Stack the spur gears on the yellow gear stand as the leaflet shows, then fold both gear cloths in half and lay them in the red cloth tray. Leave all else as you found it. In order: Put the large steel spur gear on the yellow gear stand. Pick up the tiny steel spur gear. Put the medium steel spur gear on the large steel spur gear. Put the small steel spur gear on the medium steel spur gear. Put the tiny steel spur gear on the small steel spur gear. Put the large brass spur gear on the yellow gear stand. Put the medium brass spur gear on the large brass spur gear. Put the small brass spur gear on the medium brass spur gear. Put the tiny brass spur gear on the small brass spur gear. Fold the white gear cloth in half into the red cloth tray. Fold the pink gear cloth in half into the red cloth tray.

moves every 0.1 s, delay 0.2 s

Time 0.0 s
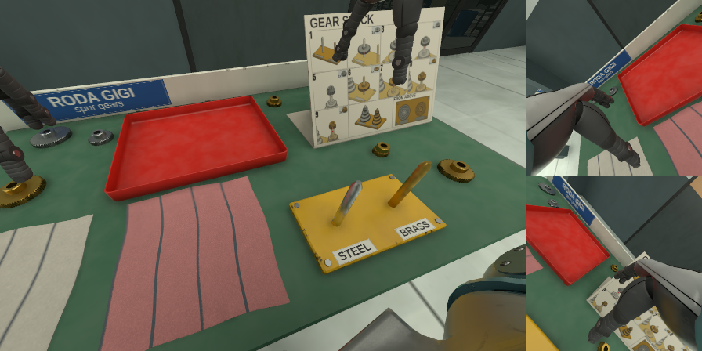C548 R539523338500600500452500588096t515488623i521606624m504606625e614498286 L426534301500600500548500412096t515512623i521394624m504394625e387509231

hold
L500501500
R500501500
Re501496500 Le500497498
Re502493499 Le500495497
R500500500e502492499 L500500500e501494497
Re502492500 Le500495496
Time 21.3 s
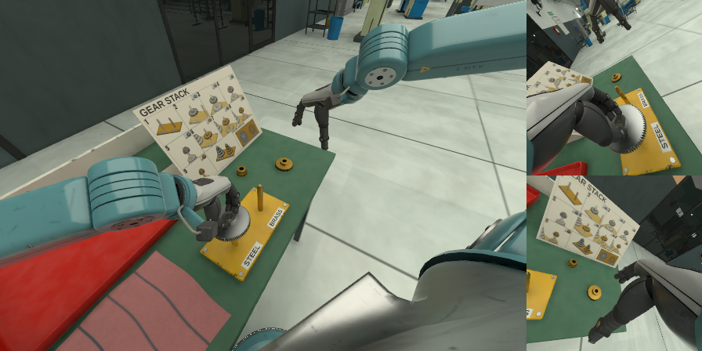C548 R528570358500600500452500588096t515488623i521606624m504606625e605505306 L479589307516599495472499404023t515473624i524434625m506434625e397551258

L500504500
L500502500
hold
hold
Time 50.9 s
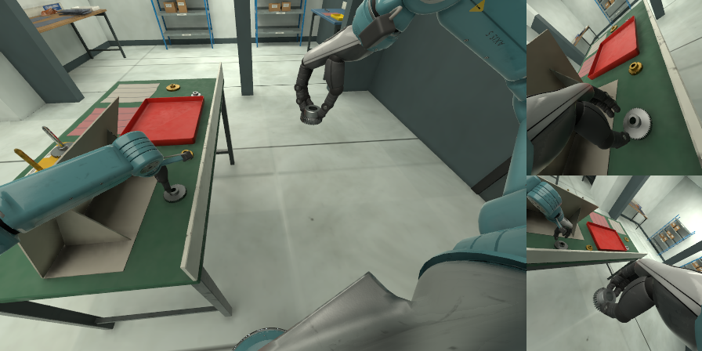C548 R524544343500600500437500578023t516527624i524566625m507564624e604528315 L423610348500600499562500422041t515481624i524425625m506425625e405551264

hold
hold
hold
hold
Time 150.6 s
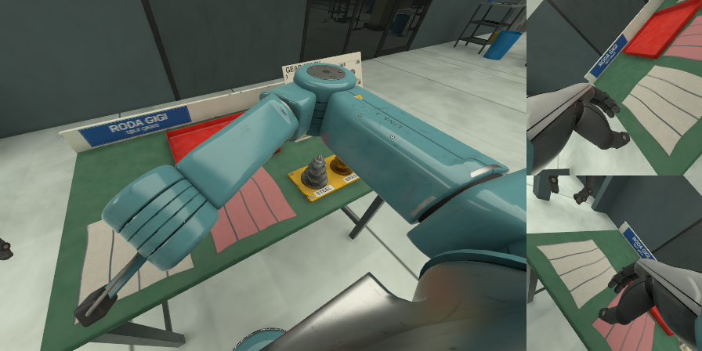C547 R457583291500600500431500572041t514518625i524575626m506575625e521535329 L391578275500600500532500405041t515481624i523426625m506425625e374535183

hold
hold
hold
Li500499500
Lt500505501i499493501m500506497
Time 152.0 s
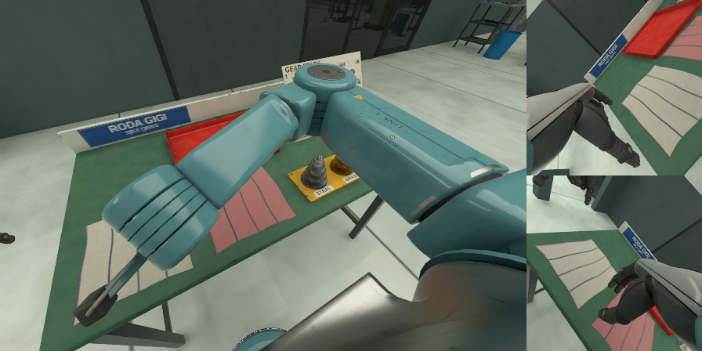C548 R457583291500600500431500572041t514518625i524575626m506575625e521535330 L391578275500600499532499405071t515512623i516395624m506457575e374535183

Rt501497501i499505501m500496498
Rt501488501i497515501m499481487
Rt500478500i495521500m499473471
Rt500475498i494523498m500476457
Rt500481497i494516497m501488469
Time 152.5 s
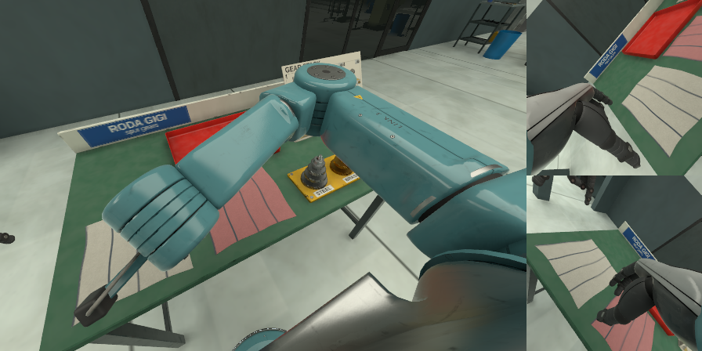C548 R457583291500600500431500572047t515511626i522585627m505561616e521535330 L391578275500600499532499405072t515512623i516395624m506457574e374535183

hold
Rm501499494
Rm500500495
R499501501t500507502i500498501 L500502502t500497501i500508502
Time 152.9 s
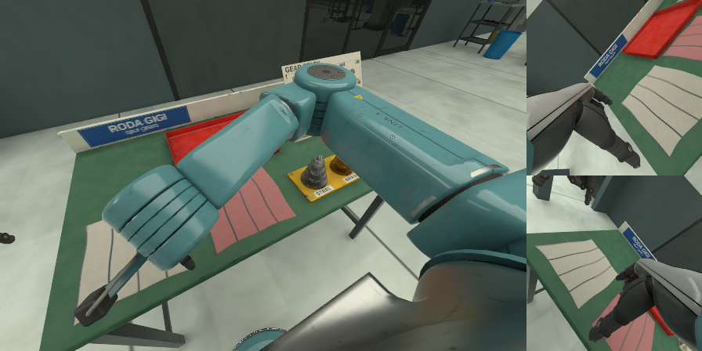C548 R457583291500600500431500572071t515488623i516605624m506543579e521535330 L391578275500600499532499405072t515512623i516395624m506457574e374535183

R492509509500503500500t500513502i500492502 L499514509500498500500t500492501i500513501
R483518519500506500500t500515501i500489501 L498528518500496500500t500489501i500514501
R476525526500507500500i500488501 L497539526500495500500t500489500i500505500
R474528529500508500500t500501500i500495501m500500499 L497543529501494500500t500499500i500502500
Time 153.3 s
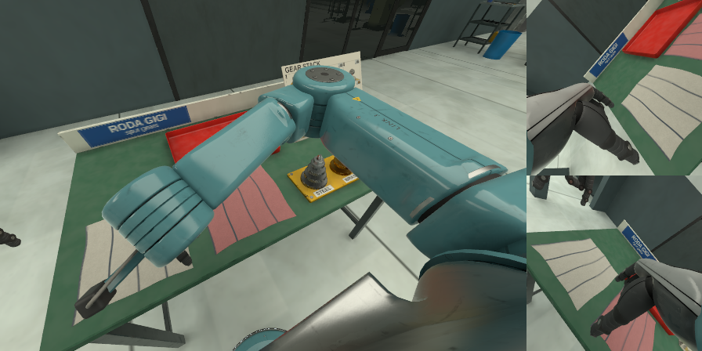C547 R454586294500600500433500574059t515497625i515600625m506543575e521535330 L390582278500600499534499406060t515506624i516406625m506457574e373536185

R473529530500509501500t500515500i500482500m500500497 L497545530501493500500t500490501i500512500m500500499
R472529530500509501500t500501500i500498500m501500500 L498544529501494500500t500496500i500502500m500499500
R472529531500509501500t500511500i500493500m500500499 L498537524500495501500t500491500i500506500m500500499
R474528530501508501500t500494499i500507499m500500501 L498527518500496501500t500501500i500495500m500500501e502510522
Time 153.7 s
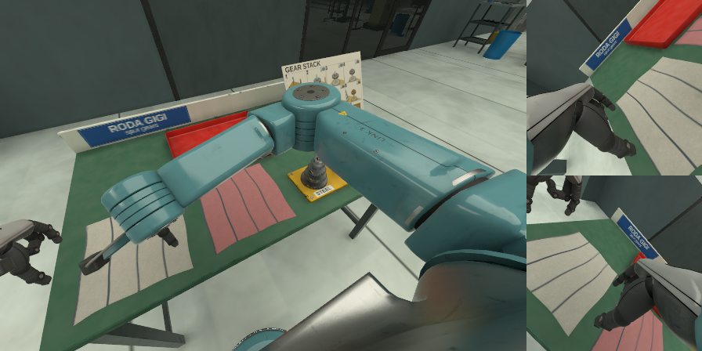C547 R443597306500600500443500582039t515509625i515583626m506544573e518541328 L389600290501600500542499409045t515497625i516416626m506457574e372542198

R479523524501507501500m500500501 L499515510t500502500e501504512
R484517517500505501500 L500505503501499500500
R491509509500503500500 L500500500
hold
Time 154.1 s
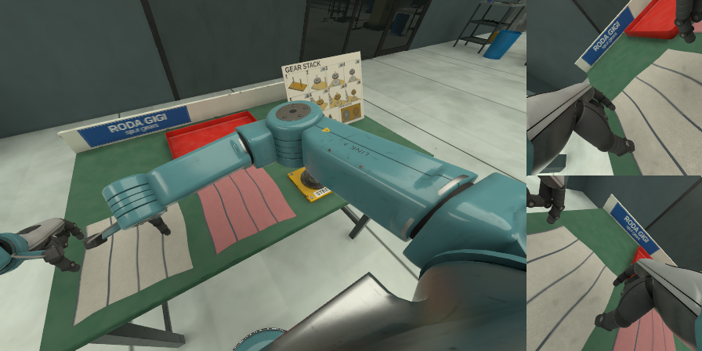C548 R433608317500600500452500588045t515506624i515589625m506543574e513547324 L389610296500600499546499411046t516495625i516412626m506457574e372547208

hold
R500500500
hold
hold
hold
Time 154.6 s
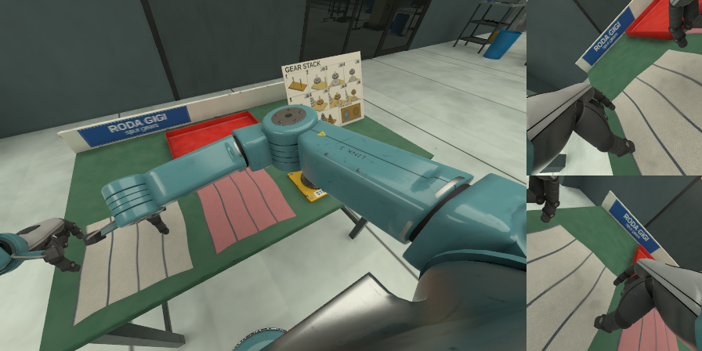C548 R431610319500600500454500589047t515505624i515590625m506543574e511549323 L389610297500600500547500412047t516496625i516411626m506457575e372547208

L499500501
hold
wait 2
R501516501500501500500 L501516501500501500500
R502532502 L501531502500502500500
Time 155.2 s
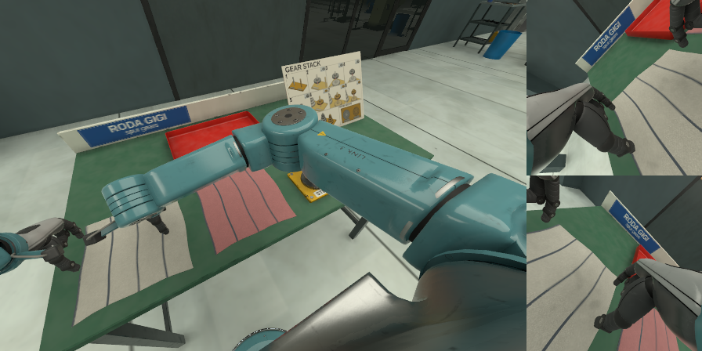C548 R431610319500600500454500589047t515505624i515590625m506543574e511549323 L388610297500600500547500412047t516496625i516411626m506457575e372547208

R502535502500501501500 L501534502500502500500
R501528501 L500528501
R501516499500500500500 L500516500
L500506499
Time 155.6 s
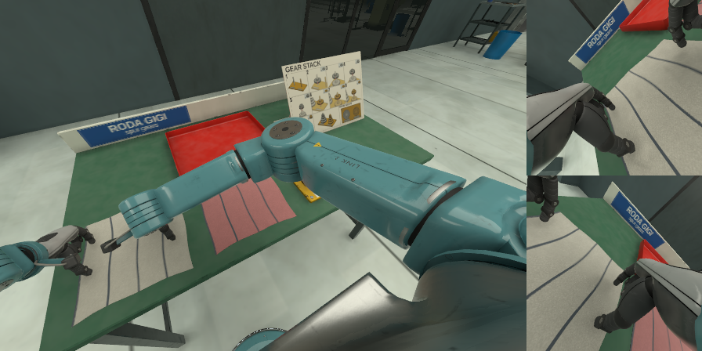C548 R432621320500600500455500589047t515504624i515590625m506543574e511554321 L389621297500600500545500411047t516496625i516411626m506457575e373551210

R500500500
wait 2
R500501500i500499500 L500501500
R500502500 L500502500
R500503500 L500503500
R500504500 L500504500t500498500i500503500m500500499
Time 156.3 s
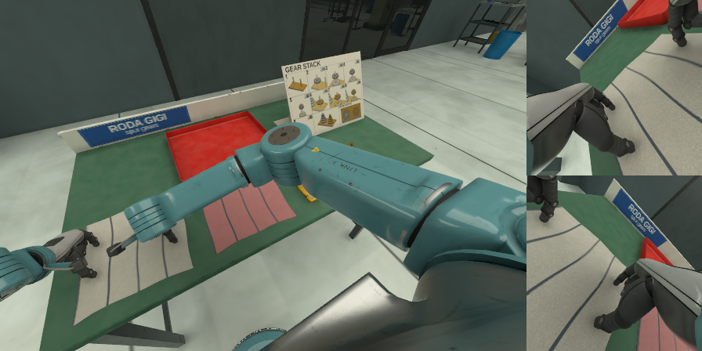C547 R432624320500600500455500589047t515504624i515589625m506543574e511556320 L389624297500600500545500410047t515496625i516411626m506457575e373553210

Lt500493500i500508500m500500497
Rt501504500i500496500 Lt500487500i500513500
Rt500506500i500494500 Lt501483500i501516500m500500497
Lt501483499i501516499m500500497
Ri500493500 Lt501483498i501515498m500500497
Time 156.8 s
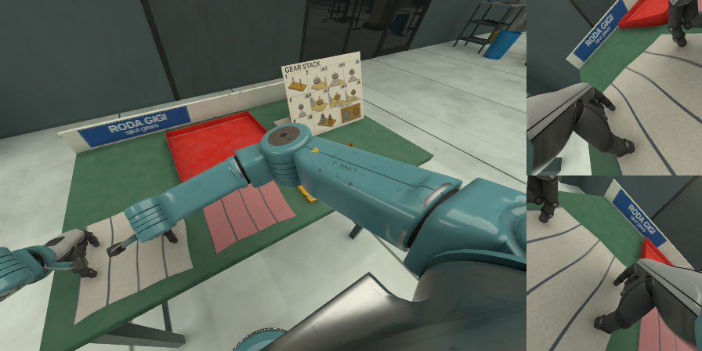C547 R432624320500600500455500589047t515504624i515589625m506543574e510557321 L389624298500600500545500410044t515494625i515414626m506456572e373554211

Rt501502500 Lt501483497i501514497m500500497
Lt501483497i501512497m500500497
Ri501493501 Lt502483497i501509498m500500497
Lt501486498i500506499m500500497
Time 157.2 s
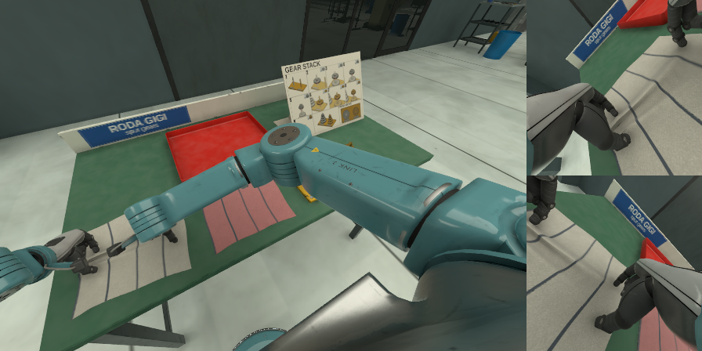C547 R432624320500600500455500589045t514505624i515587625m506543574e510557321 L389624297500600500545500410023t515482624i516432624m506456568e373554211

R501503500 L499502501t501489499i500505500m500500497
Ri500495500 L499502501t500491499i500505500m500499498
Ri500496500 Lt501490498i501506499
L499503501t501490498i501506499m500499499
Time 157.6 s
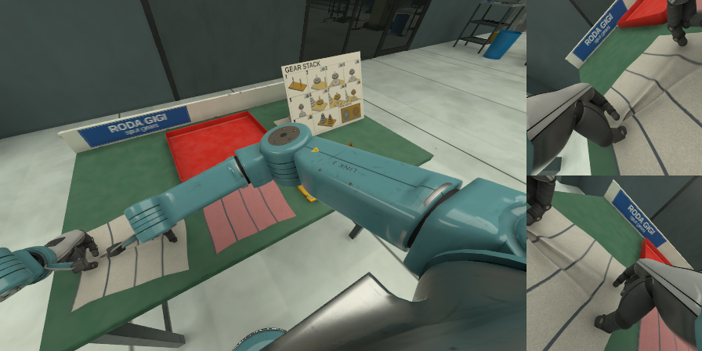C547 R432624320499600501455499589044t515505624i515586626m506543574e510556321 L389625297500600500545500410006t516470622i517442622m506456564e373554211

R501504499i500495500 Lt500491498i500505499
Lt500491498i500504499
L499503501i500505499
L499504500t501491498i501506499
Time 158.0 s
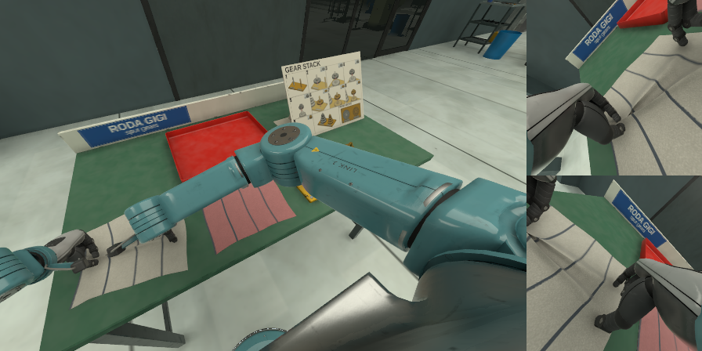C547 R432624320499600501455499589044t515506624i515586625m506543574e510556321 L389625298500600500545500410000t516464622i517447622m506455563e373554211

Lt501490497i501506498
Rt500504501i501498500 L499504500t501489497i501507498
Rt500510501i501492500m500500498
Rt501516499i502485499m500500497 Lt501489497
R500505501t501518499i501484499m500500497 L499503500t501488496i501508497
R500504501t501518498i501485498m500500497
Rt501516498i501486498m500500497 L499504500
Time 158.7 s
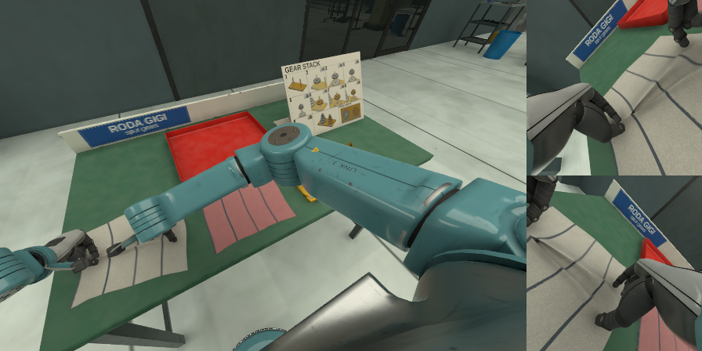C547 R432624320500600500455500589037t515510624i515581625m506543572e510556321 L389625298500600500545500410000t516464623i517448623m506455563e373554211

Rt501515498i501488498m500500497
Rt501515498i501491499m500500497
Rt501514498i500493499m500500497 Lt501488496
Rt501513498i500494499m500500497
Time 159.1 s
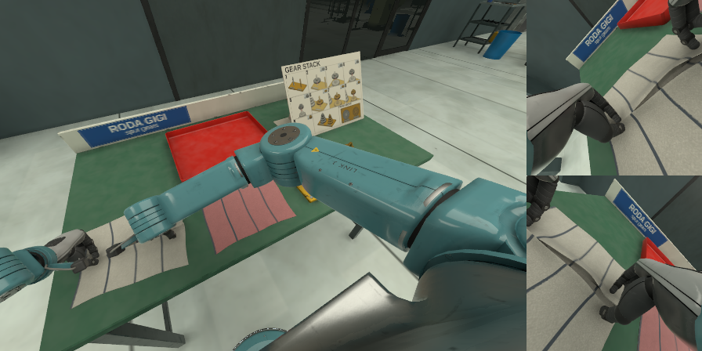C547 R432624319500600499455501589015t515523623i517564623m506544569e510556321 L389625298500600500545500410000t515463623i517448623m506455563e373554211

Rt501511497i501494498m500500497
Rt501511497i501494498m500501498
R500502502i500494499m500501498 L499502500499500500500
R500500502501501500500i500495499m500501499 L499500500
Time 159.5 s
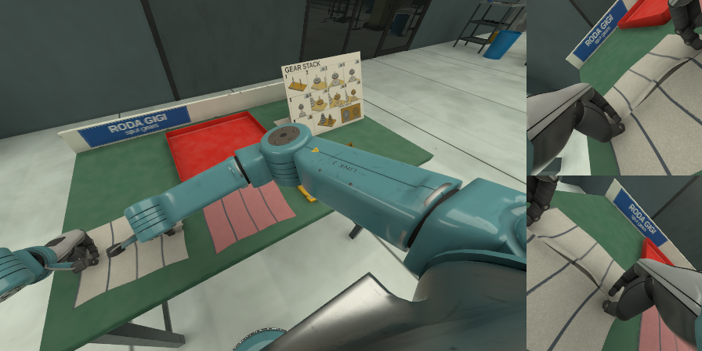C547 R432624319500600499455500589001t516534622i517557622m507544565e510557321 L389625298500600500544500410000t515463623i517448623m506455563e373554211

R500497501t500505499i500495499 L499498501
R500495500t500506499i501494498 L499496500
R500496500 L499496500t501488496
Rt500506499i501493498 Li501508497
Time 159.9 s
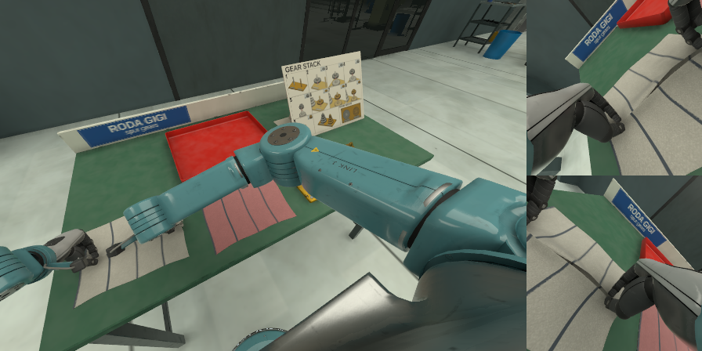C548 R432624319500600500456500590000t516540621i517555622m507545563e510556320 L389624297500600499544499410000t516463623i517448623m506455563e374553210

Ri501492498
Rt500507498
Ri502491497 Lt501488496i502509497
R500499500t501508497i502490496 L500499500
R500497500 L500497500
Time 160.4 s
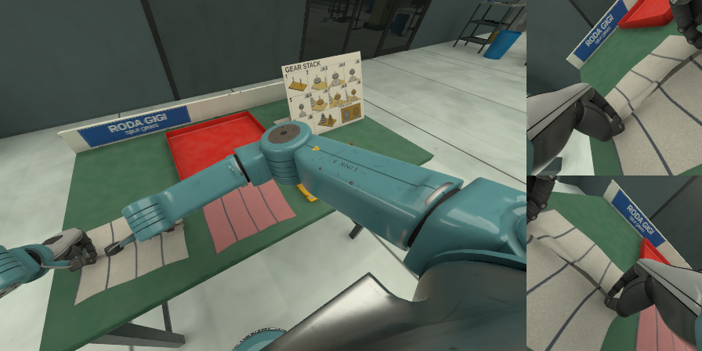C548 R432623319500600500456500590000t516540622i516555623m507545563e510556321 L389623297500600499544499410000t516462623i517448623m506455563e373553210

R500495500 L500494500t501487496i501510496
R500493500 L500492500
R500490500 L500490500
R500488500 L501488500t501487495
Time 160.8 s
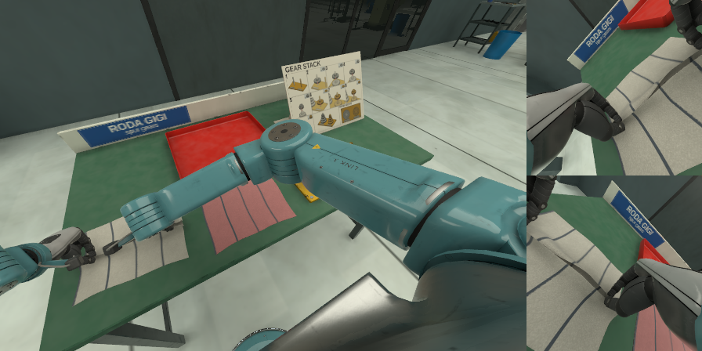C548 R432621319500600500456500590000t516540622i517555624m507545563e511555321 L389621297500600499545499410000t516462623i517448624m506455563e373552210

R500481500 L501481500
R500471500 L500471501
R500463500 L500463500
R500459500 L500459500
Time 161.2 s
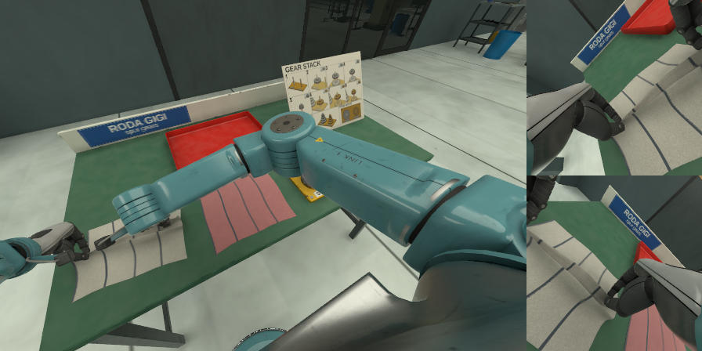C548 R432614319500600500456499590000t516540622i517555624m507545563e511552322 L389614297500600500544500410000t515462623i517448624m506455563e373550209

R502458500 L503458500e498481500
R505459500 L506458500
R516464499501499500500 L517464498501499501500
R529471497502499501500 L531471496502498502500
